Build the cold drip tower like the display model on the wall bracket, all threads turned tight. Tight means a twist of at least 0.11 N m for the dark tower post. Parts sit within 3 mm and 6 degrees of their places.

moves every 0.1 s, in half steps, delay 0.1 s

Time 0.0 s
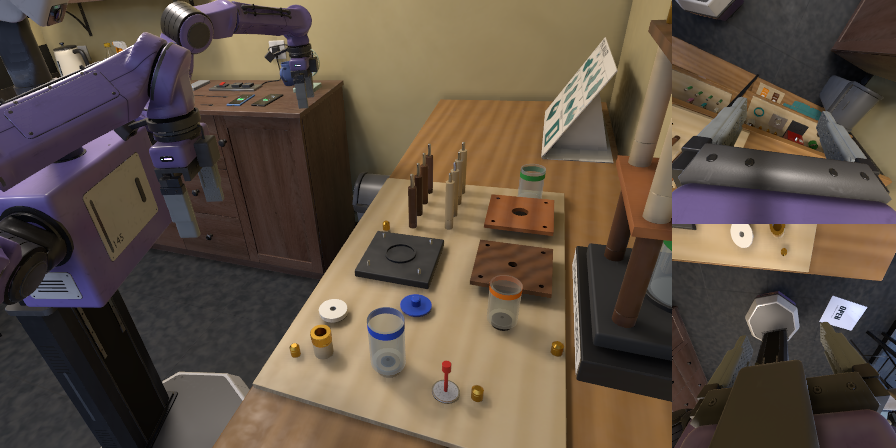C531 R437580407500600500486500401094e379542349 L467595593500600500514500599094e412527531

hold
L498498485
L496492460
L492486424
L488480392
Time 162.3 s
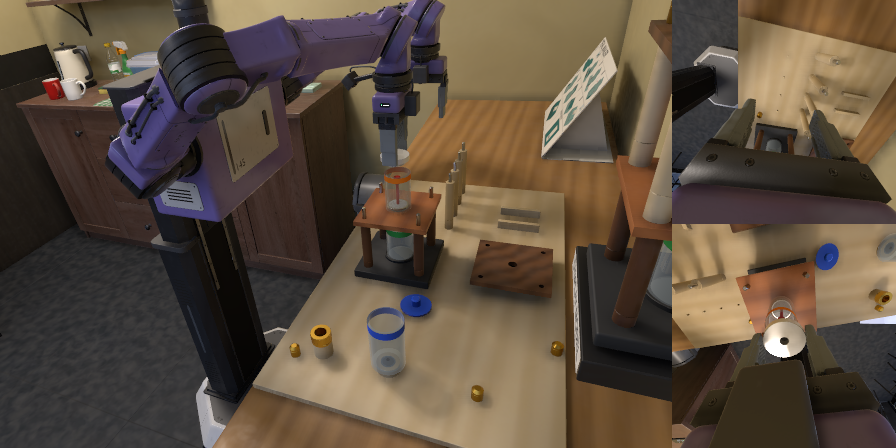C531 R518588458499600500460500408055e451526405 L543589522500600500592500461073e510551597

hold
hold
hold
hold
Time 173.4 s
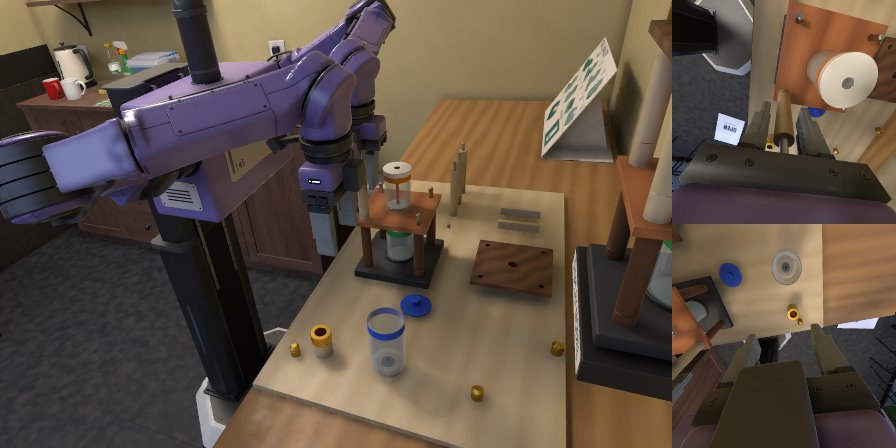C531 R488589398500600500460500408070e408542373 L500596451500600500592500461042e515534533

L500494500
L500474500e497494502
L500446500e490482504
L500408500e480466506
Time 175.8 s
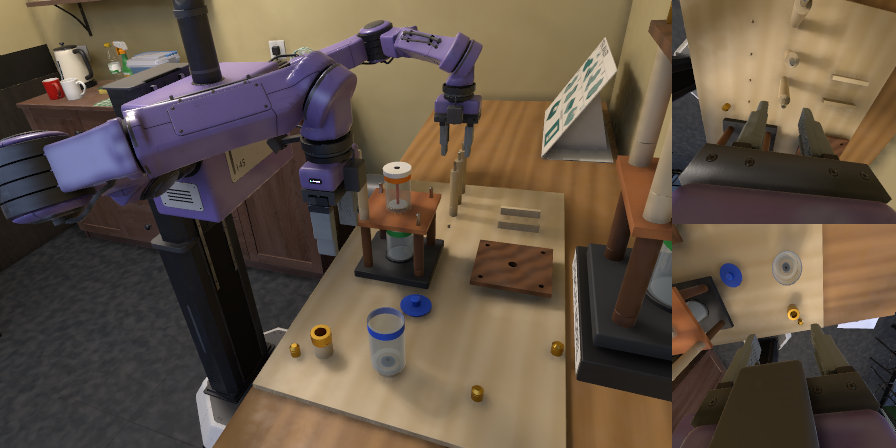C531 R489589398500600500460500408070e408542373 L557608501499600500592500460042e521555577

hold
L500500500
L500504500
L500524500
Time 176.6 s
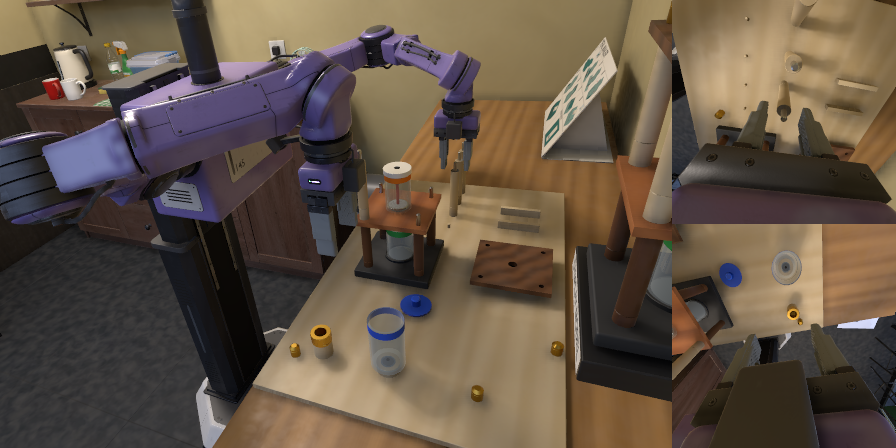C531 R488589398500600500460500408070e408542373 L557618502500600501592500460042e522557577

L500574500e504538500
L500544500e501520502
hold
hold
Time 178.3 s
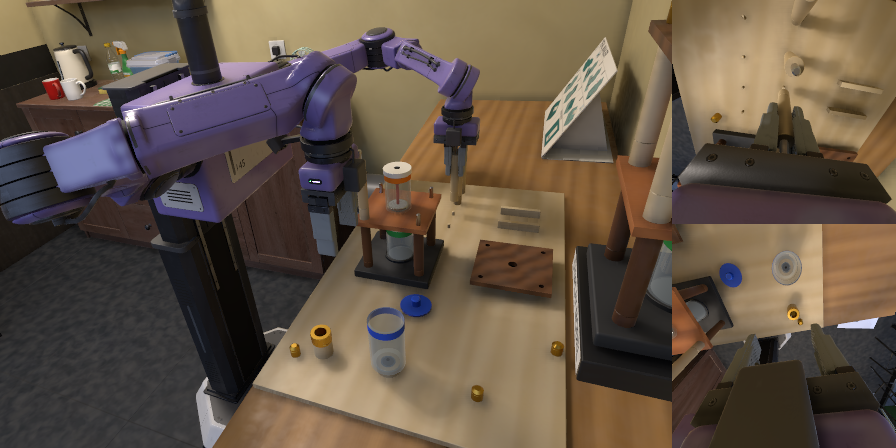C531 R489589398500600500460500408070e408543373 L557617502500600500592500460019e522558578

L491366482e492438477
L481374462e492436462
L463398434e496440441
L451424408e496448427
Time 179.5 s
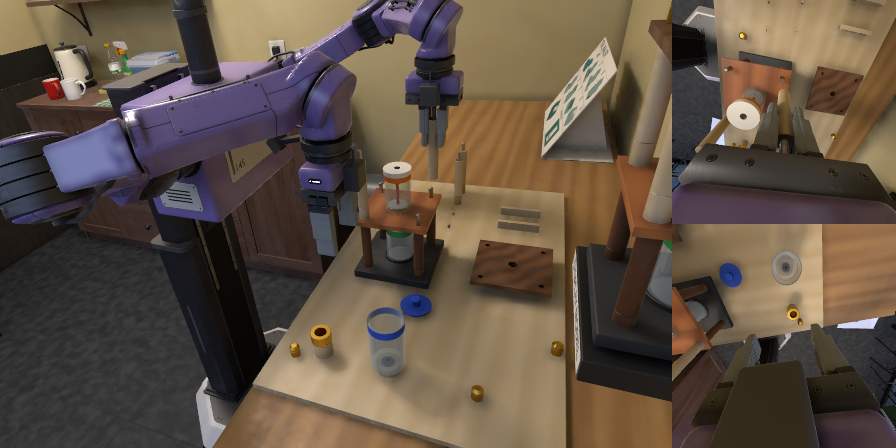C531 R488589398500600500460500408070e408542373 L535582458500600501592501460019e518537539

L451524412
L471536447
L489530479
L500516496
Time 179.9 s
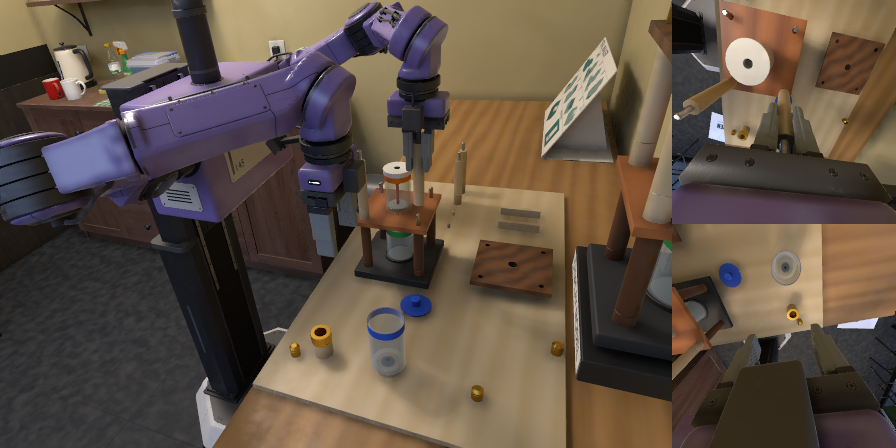C531 R488589397500600500460500408070e408542373 L525586441500600501592500460019e513538523

hold
hold
hold
hold
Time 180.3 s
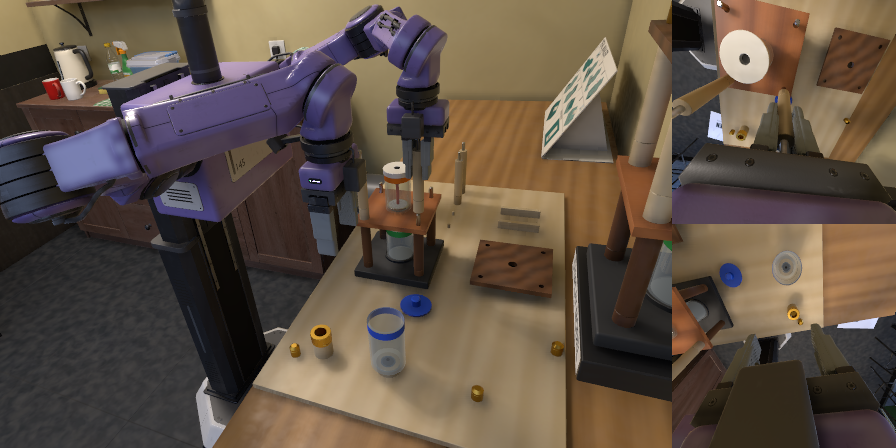C531 R489589398500600500460500408070e408542373 L525588440500600500592500460019e513539523

hold
L500502500
L500506500
L500510500
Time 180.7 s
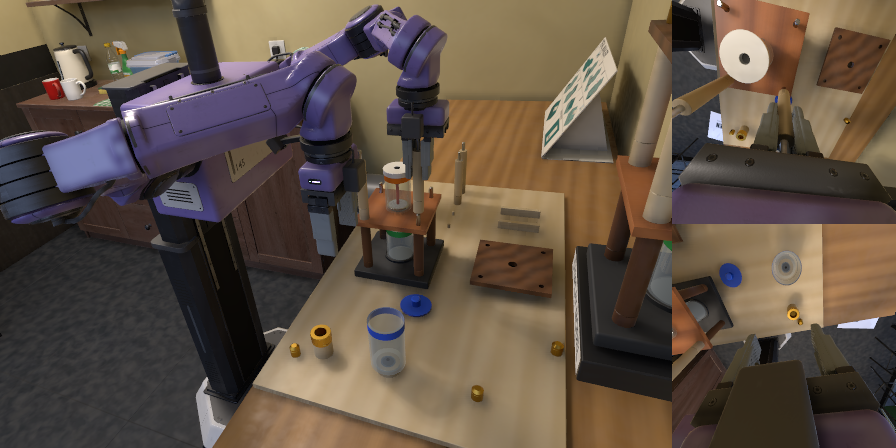C531 R489589398500600500460500408070e408542373 L525588440500600500592500460019e513539523

L500514500
L500514500
L500514500
L500512500
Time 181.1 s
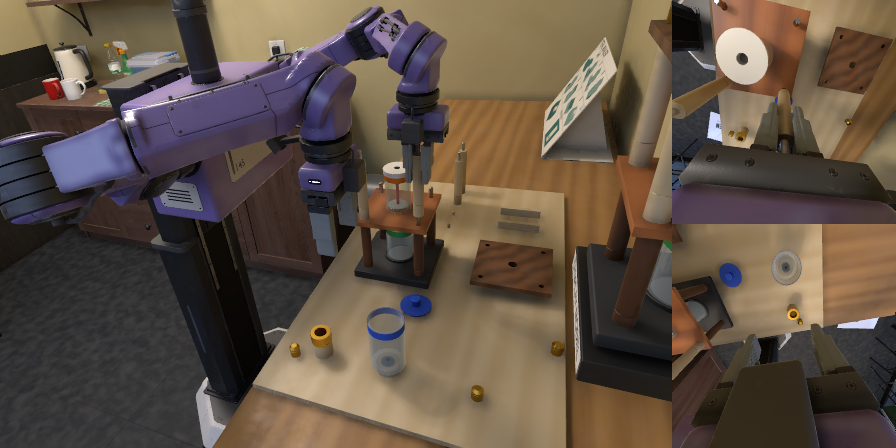C531 R488589398500600500460500408070e408542373 L525590440500600501592500460019e514540523

L500512500
L500512500
L500514500
L500514500
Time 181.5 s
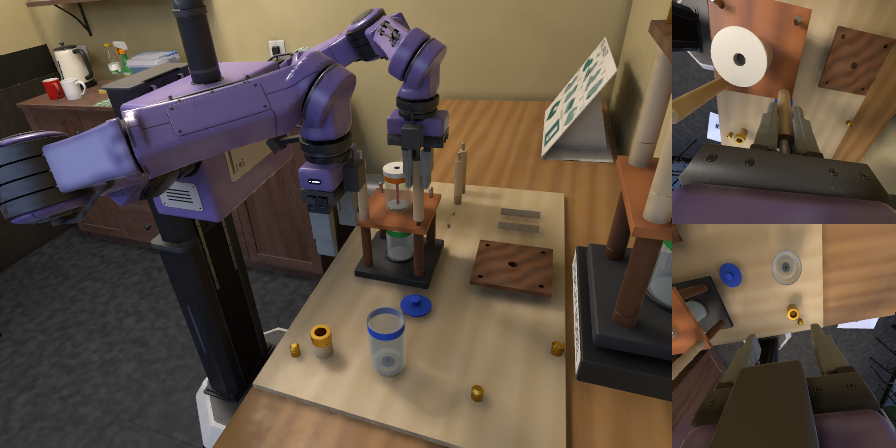C531 R488589398500600500460500408070e408542373 L525593440500600501592500460019e514541523

L500514500
L501512502
hold
hold
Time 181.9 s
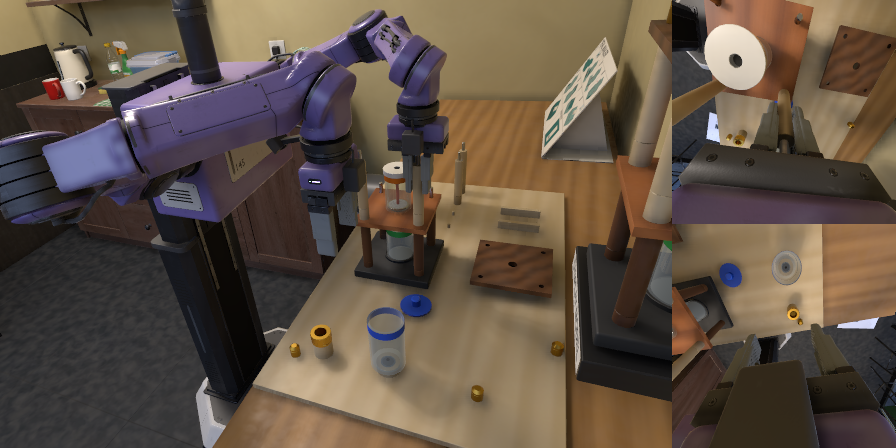C531 R488589398500600500460500408070e408542373 L525595440500600501592500460019e515542523

hold
L500500500500500500523
hold
hold
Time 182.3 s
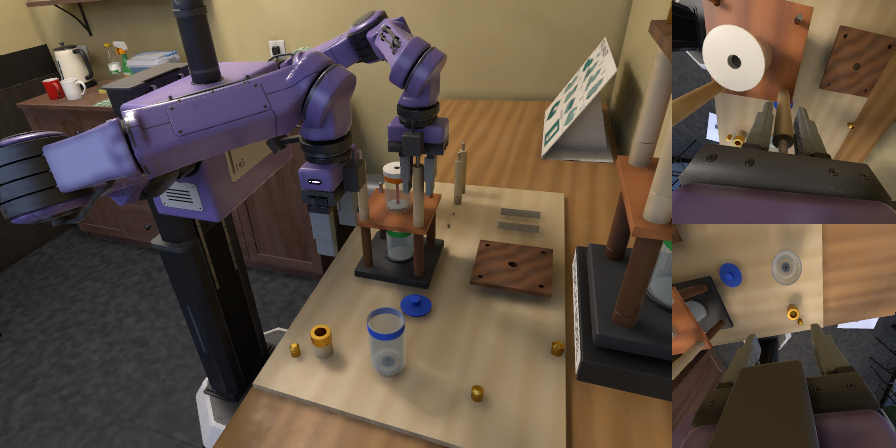C531 R488589398500600500460500408070e408542373 L525596440500600500592500460042e515542523

hold
L498496501
L498474501e497494499
L500444500e490482499
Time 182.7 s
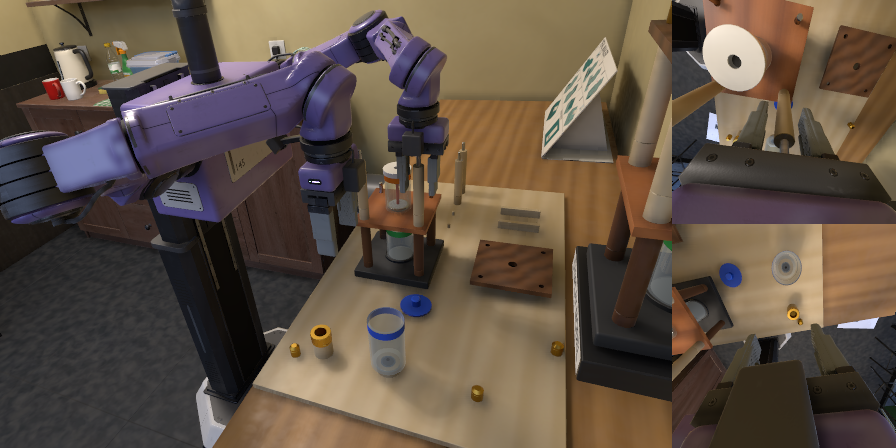C531 R488589398500600500460500408070e408542373 L525595440500600501592500460042e515542523

L500406500e478466495
L500382504e470454493
L512388526e478454514
L524420553e500464540
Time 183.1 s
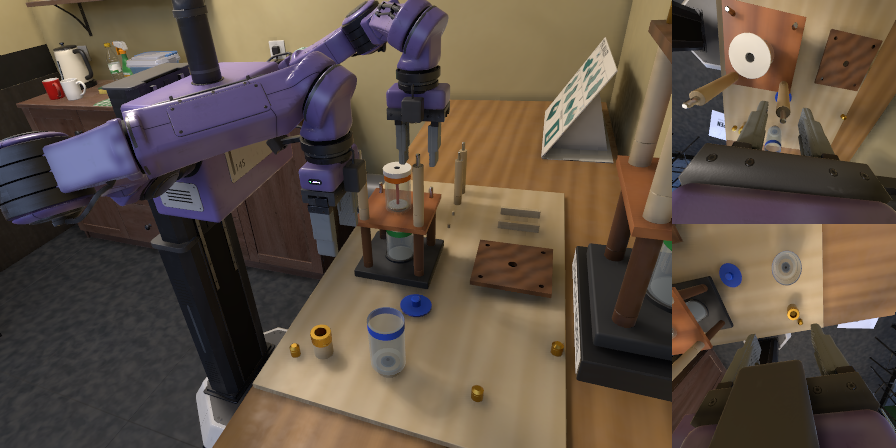C531 R488589398500600500460500408070e408542373 L525578441500600500592500460042e512537523

L544478584500498500500e529488579
L555526605e545510604
L561558615e550528615
L561566618e543536615
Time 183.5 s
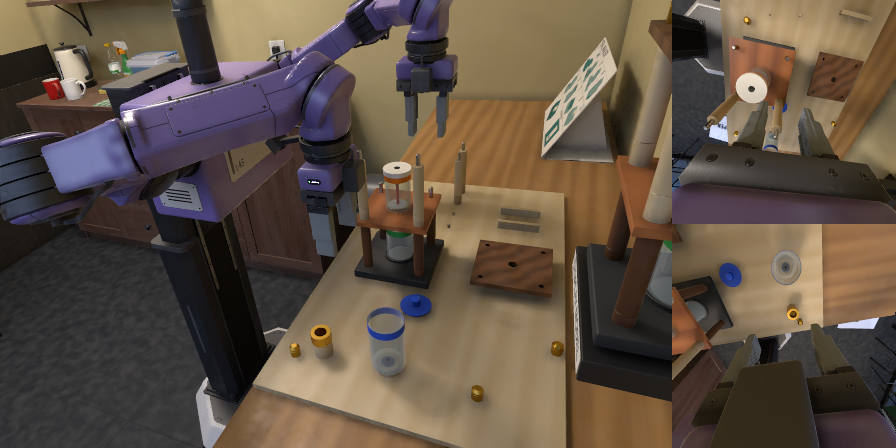C531 R488589398500600500460500408070e408542373 L533575456500600500592500461042e515533534

L560566616e533542612
L557566615e524546608
L559564614e514546605
L560564616e508550602
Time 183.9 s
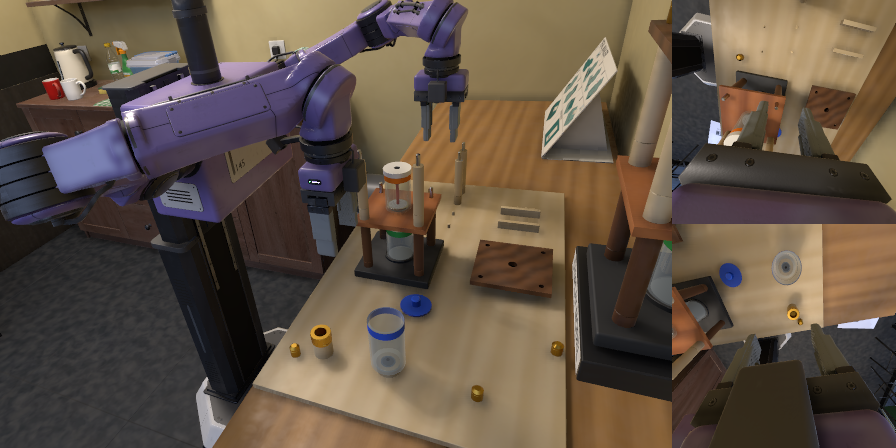C531 R488589398500600500460500408070e408543373 L543587477500600500592500461042e521541555

L560564616500500500500
L560564616
L559564614
L556564611e485548576
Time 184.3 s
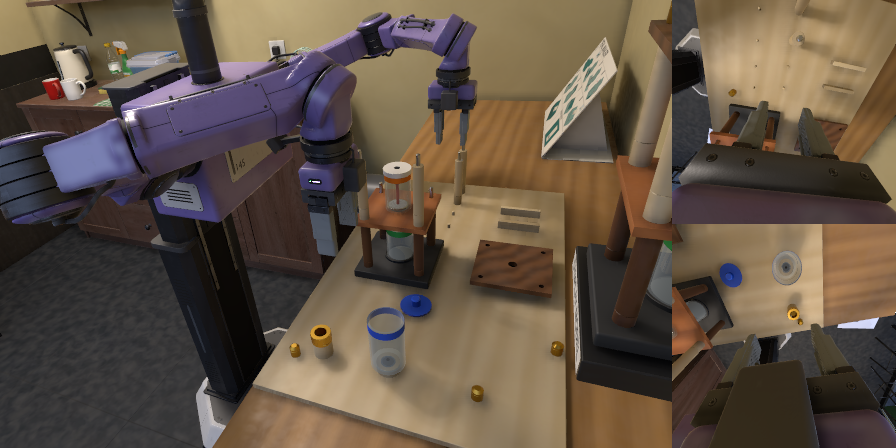C531 R489589398500600500460500408070e408542373 L554599498500600499592499461042e521549574

L547552593
L535540570
L520522539
hold
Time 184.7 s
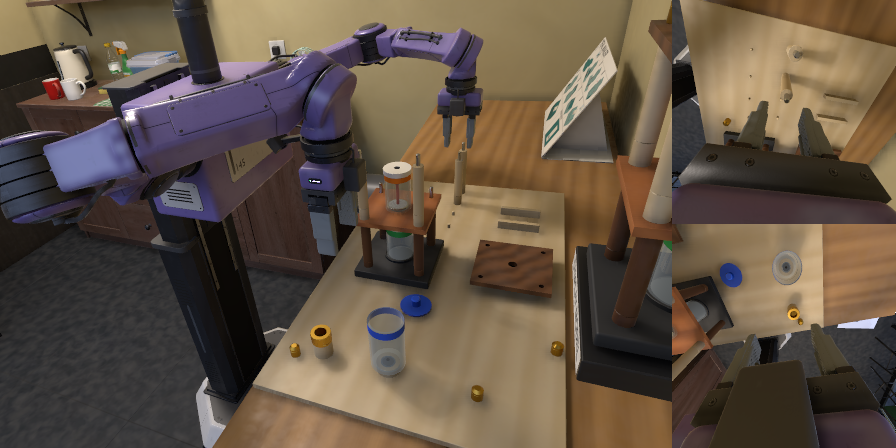C531 R489589398500600500460500408070e408542373 L562608514500600499592500461042e518557585

hold
hold
hold
L503524501
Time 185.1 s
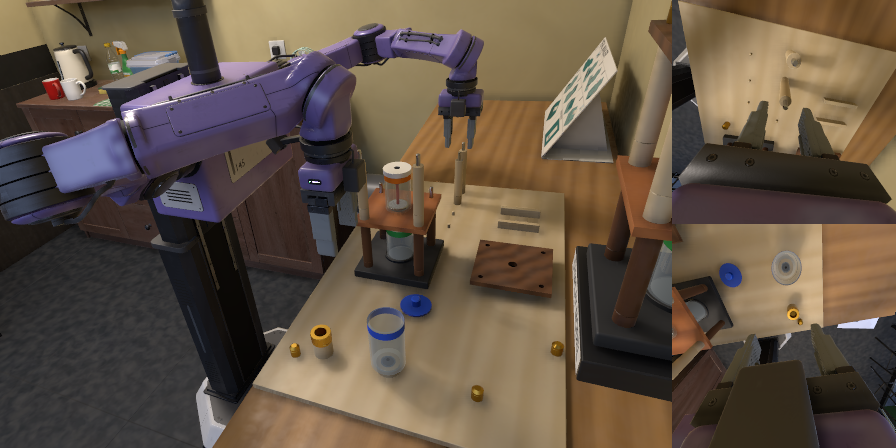C531 R488589398500600500460500408070e408542373 L563609515500600500592500461042e518557587

L504550500500502500500
L503580501
L502592499e506540498
L500590500
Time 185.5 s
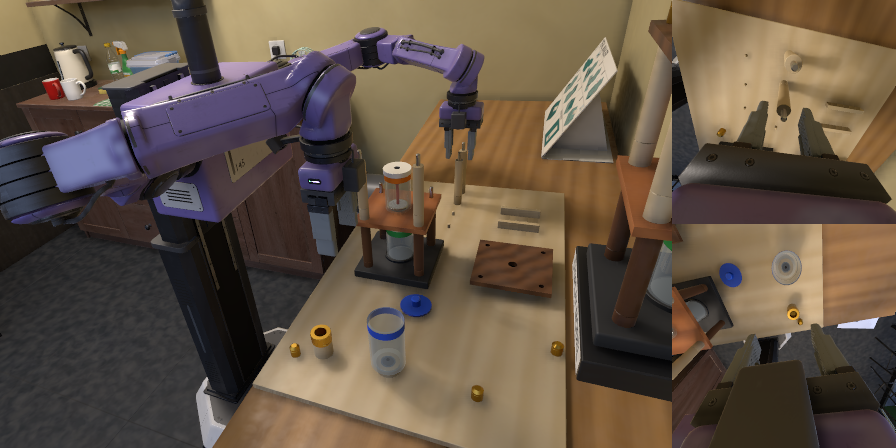C531 R488589398500600500460500408070e408542373 L563618515500600500592500460042e518560586

L498574501500500500500
L501544502
hold
hold
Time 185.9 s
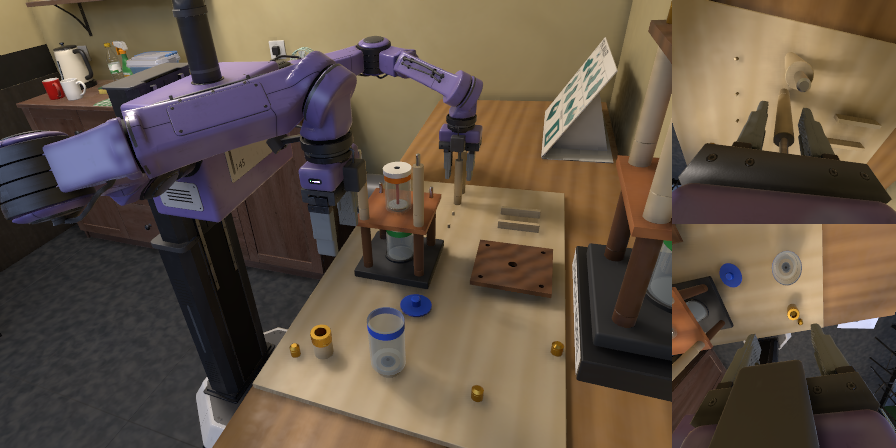C531 R489589398500600500460500408070e408542373 L563630515500600500592500460042e519565586

hold
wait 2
L498500501500500500460
L498500501500500500460
L500500500500500500469
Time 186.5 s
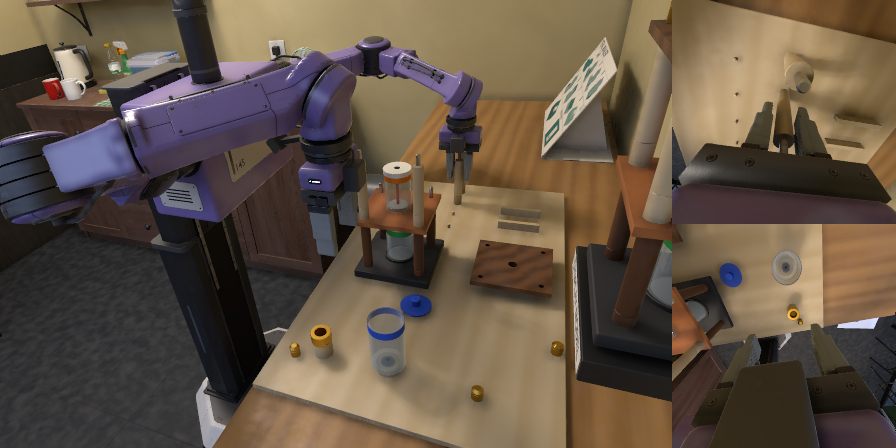C531 R488589398500600500460500408070e408542373 L563630515500600500592500460019e519565586

hold
L500486500
L500462500
L484436489
L455418467
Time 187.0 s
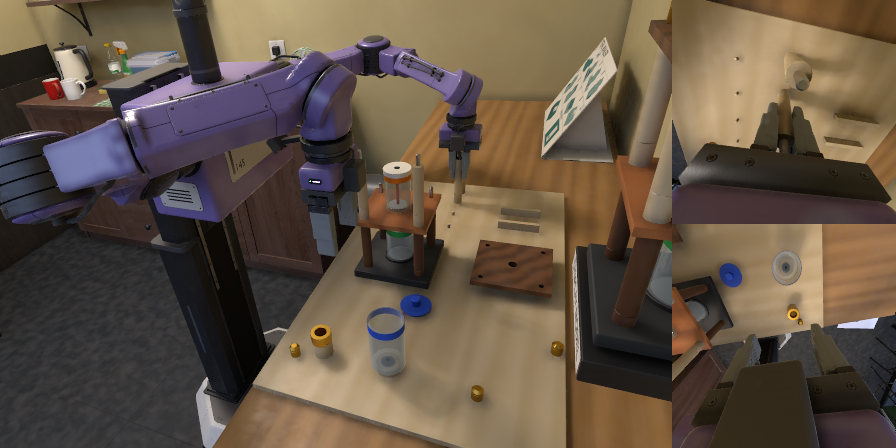C531 R489589398500600500460500408070e408542373 L563628515500600500592500460019e519564586

L426412447e501462487
L411414435e506462475
L405418433
L404418431
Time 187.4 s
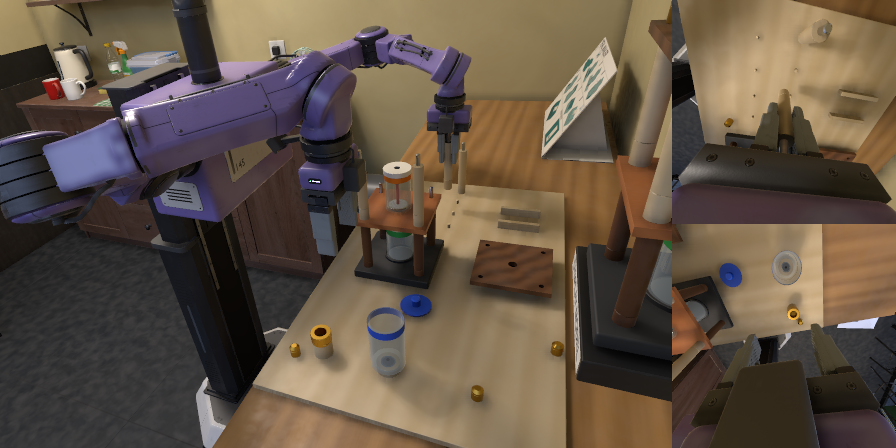C531 R488589398500600500460500408070e408542373 L553613508501600500592499460019e519558585

L401420430
L400420429
L400420429e498440442
L403420429e494440438
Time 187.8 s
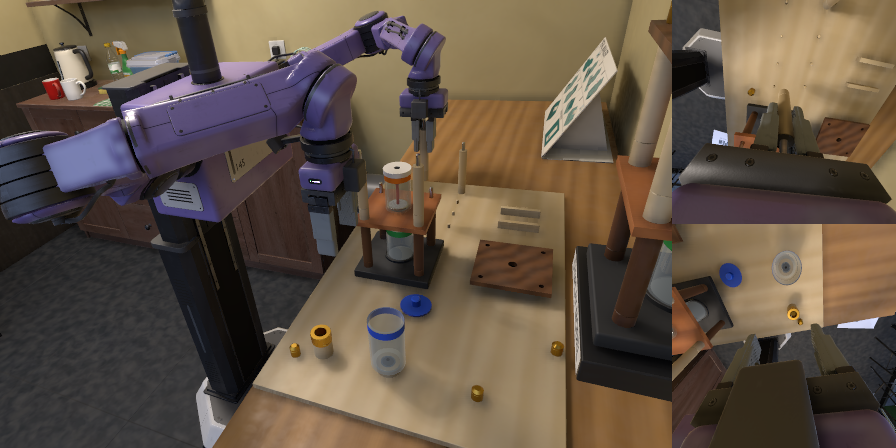C531 R489589398500600500460500408070e408542373 L536599495501600500592499460019e519547577

L403426429e490440433
L400436429e485442429
L415468441
L445510462
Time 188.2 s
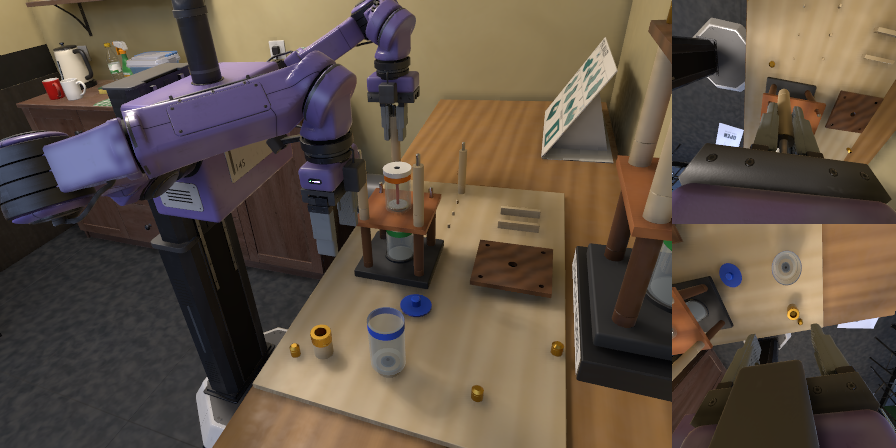C531 R489589398500600500460500408070e408542373 L518585482500600500592500460019e518536565

L475534483
L495528496
hold
hold
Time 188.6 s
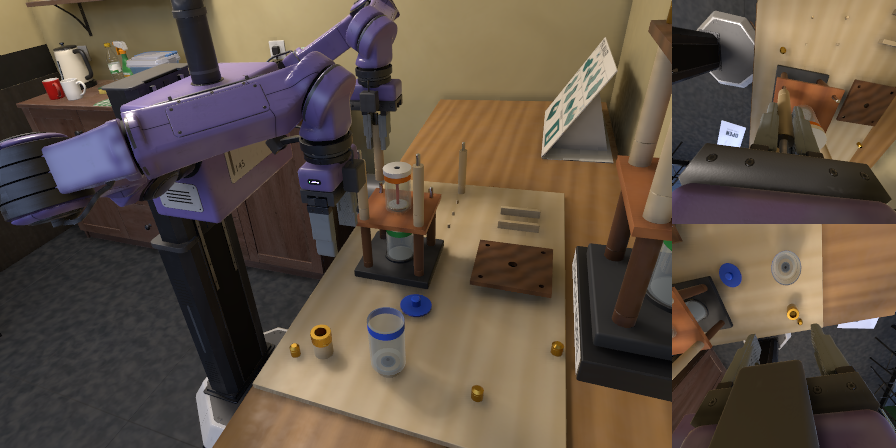C531 R488589398500600500460500408070e408543373 L511588476500600500592500460019e518535560

hold
hold
L500500500
L500502500
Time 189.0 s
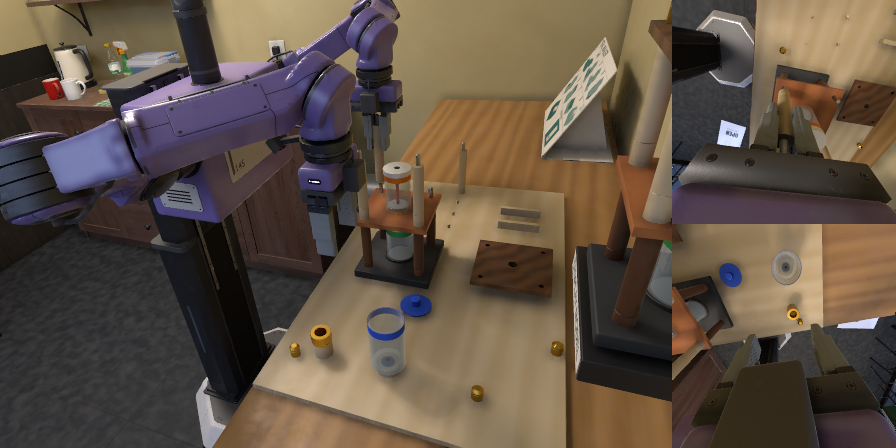C531 R488589398500600500460500408070e408543373 L511588476500600500592500460019e518535560

hold
L497504499
L498506501
L500510500
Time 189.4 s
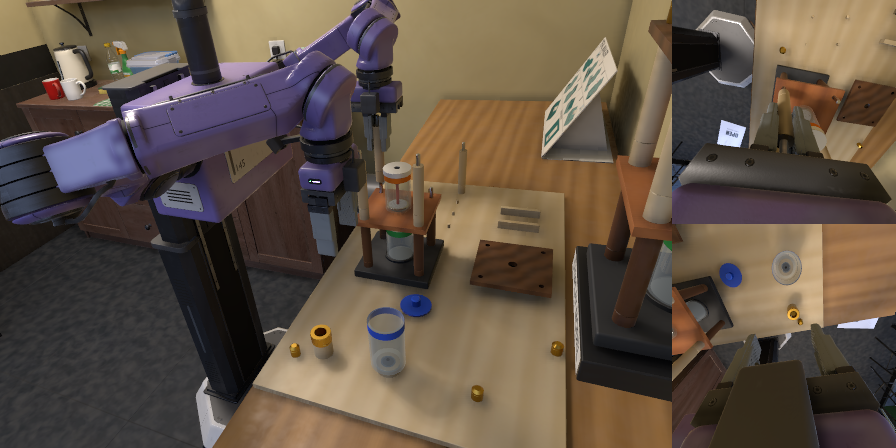C531 R488589398500600500460500408070e408543373 L511588476500600500592500460019e518535560

L501512502
L500512500
L500512500
L500512500
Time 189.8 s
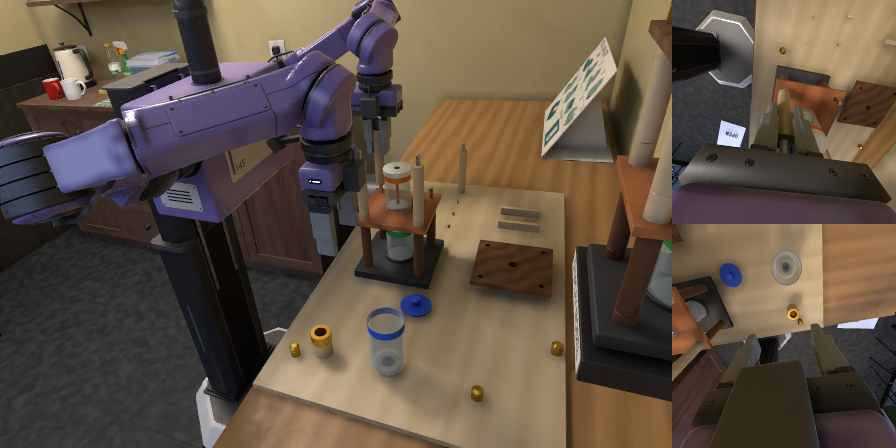C531 R489589398500600500460500408070e408543373 L511590476500600500592500460019e519536560

L500512500
L500512500
L500512500
L500512500
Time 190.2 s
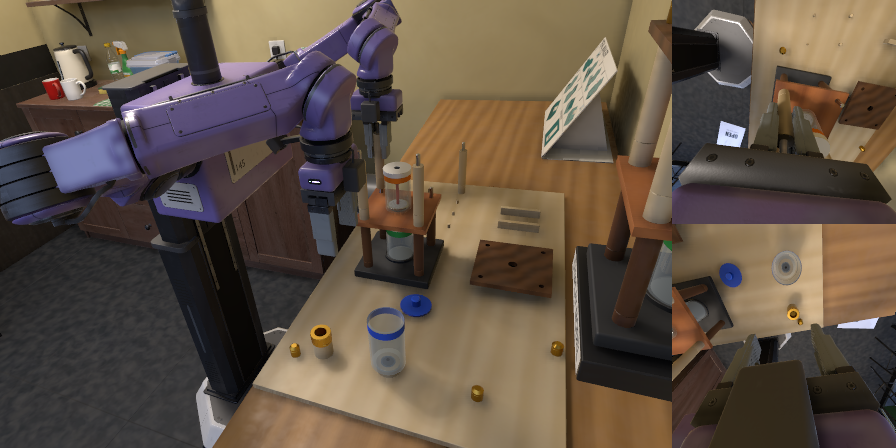C531 R488589398500600500460500408070e408543373 L511593476500600500592500460019e519537560

L498512501e506512498
L498512501
L500510500
hold
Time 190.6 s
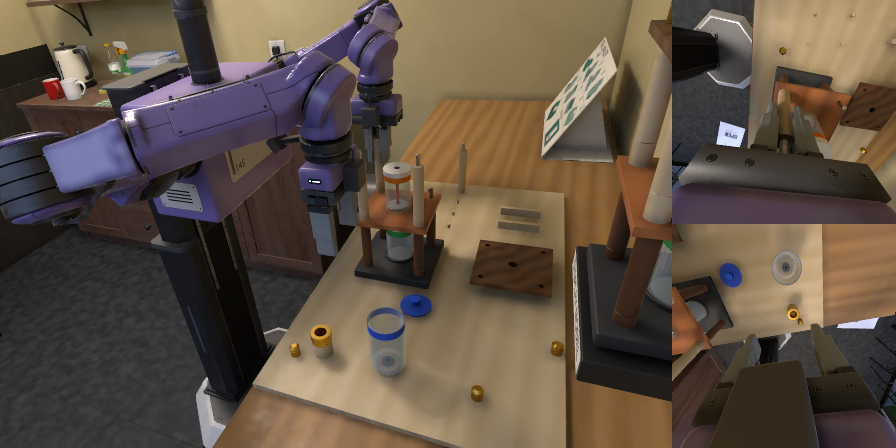C531 R488589398500600500460500408070e408542373 L511595476500600500592500460019e520539560

hold
hold
L500502500500498500523
hold
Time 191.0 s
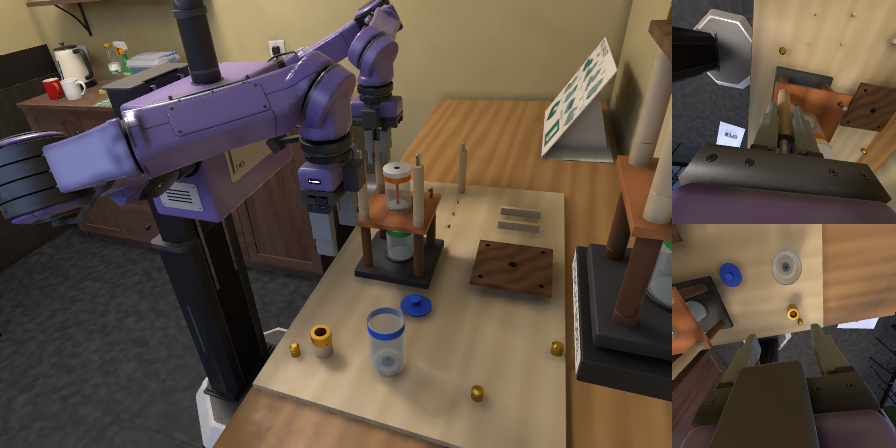C531 R488589398500600500460500408070e408543373 L511595476500600500592500460020e520539560

L500502500500500500500
hold
L498486501
L500460500
L500424500
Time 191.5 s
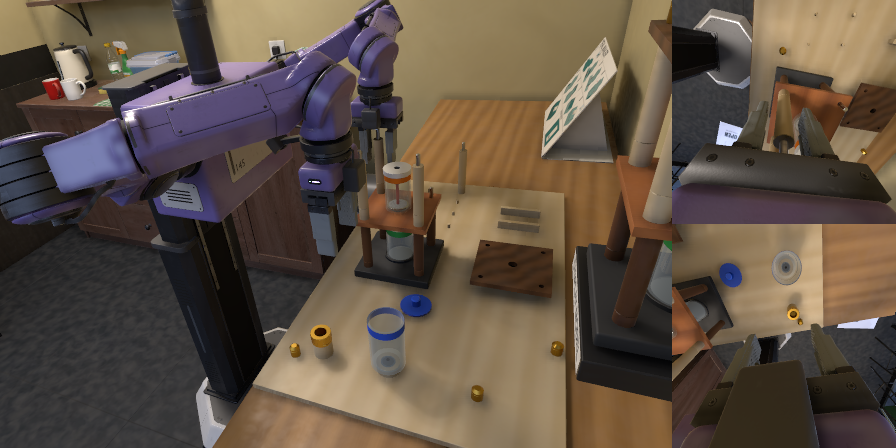C531 R488589398500600500460500408070e408543373 L511595476500600500592500460042e520539560

L499390498e473450498
L507374507e469448503
L522374519e470454512
L545416540e483478532
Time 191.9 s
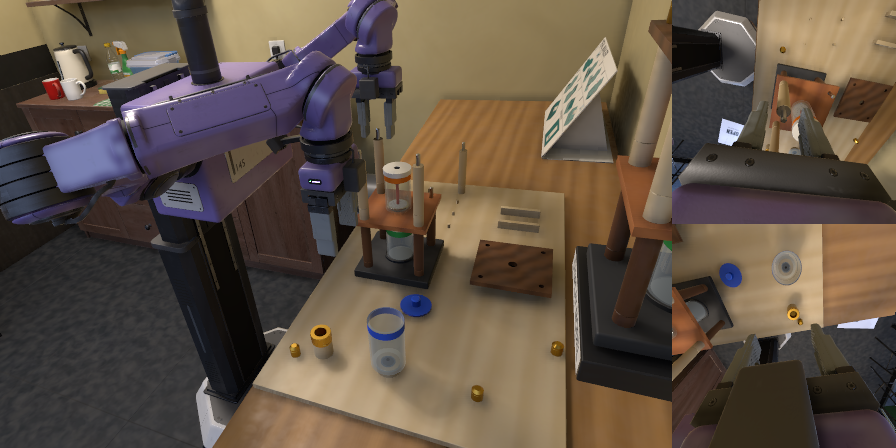C531 R488589398500600500460500408070e408543373 L511578477500600500592500460042e516531560

L570480562e501514554
L588538579e516548570
L597568585e518564574
L596574584e513566572
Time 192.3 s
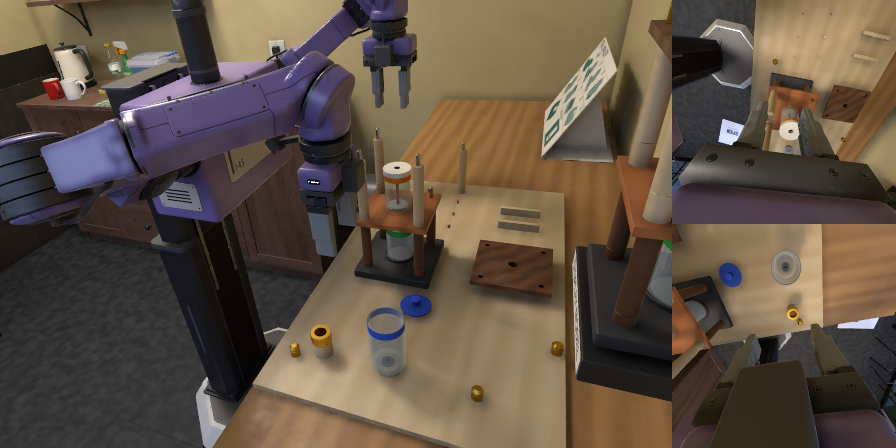C531 R488589397500600500460500408070e408542373 L522570486500600500592500460042e515532569

L593574583e507564567
L590574582e504564562
L590574582e499562558
L593574583e496560550
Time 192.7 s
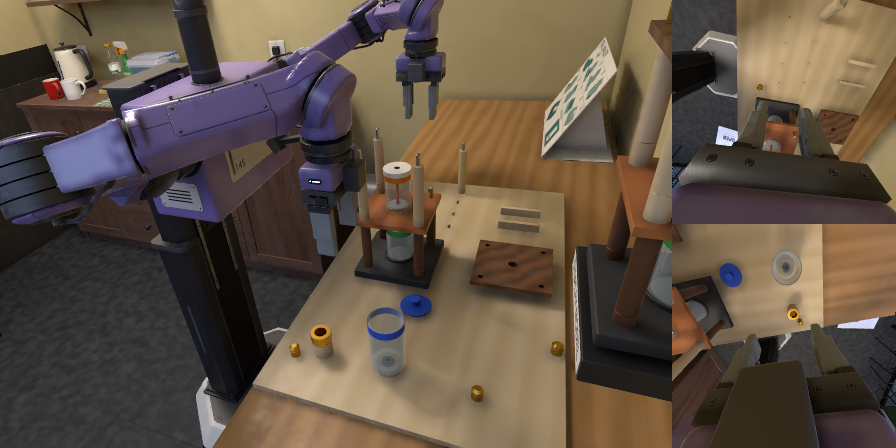C531 R488589398500600500460500408070e408542373 L539584502500600500592500460042e516544581

L593576583
L592574581
L591574580
L582564573
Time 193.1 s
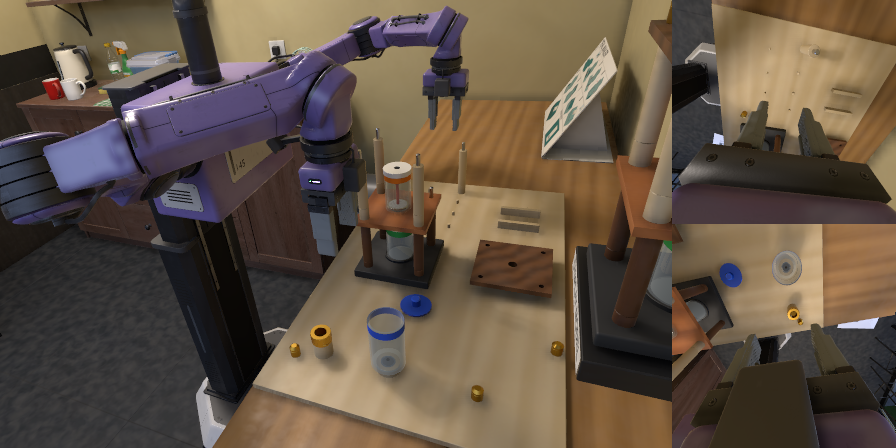C531 R489589398500600500460500408070e408543373 L555598517499600500592500460042e515554590

L566552560
L544534539
L522518517
L508504505
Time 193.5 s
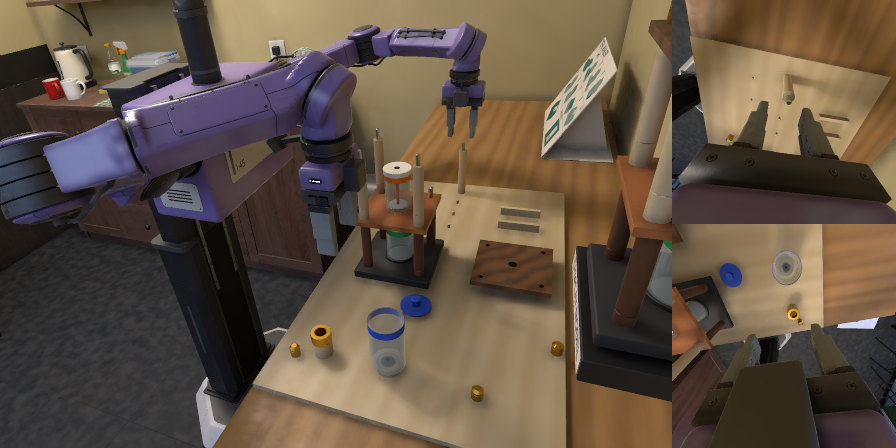C531 R489589398500600500460500408070e408543373 L568608529499600500592501460042e514559593

hold
hold
hold
L502524499e501514502
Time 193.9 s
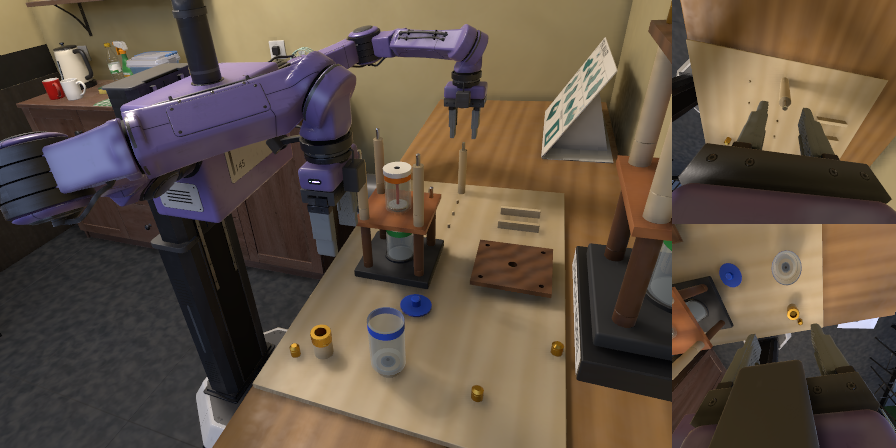C531 R488589398500600500460500408070e408543373 L569609529500600500592500460042e514559593

L502550499e504526500
L502582499500498500500
L502592499
L500590500
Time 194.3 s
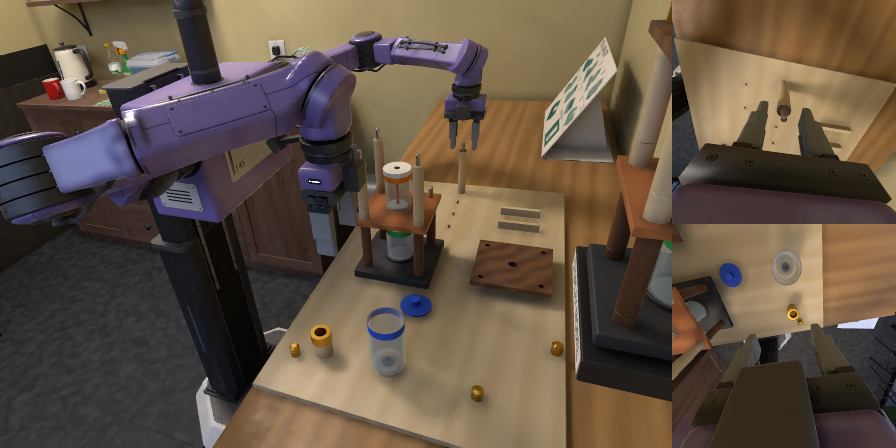C531 R488589398500600500460500408070e408543373 L569618529500600500592500461042e515563593

L500574500
L500544500
L498520501
hold
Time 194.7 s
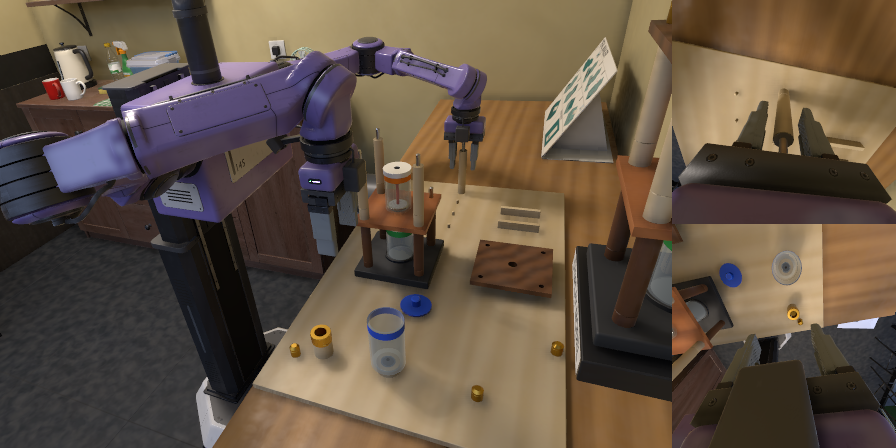C531 R489589398500600500460500408070e408543373 L569630529500600500592500461042e515567593

hold
hold
L501500497500500500460
L501500497500500500460
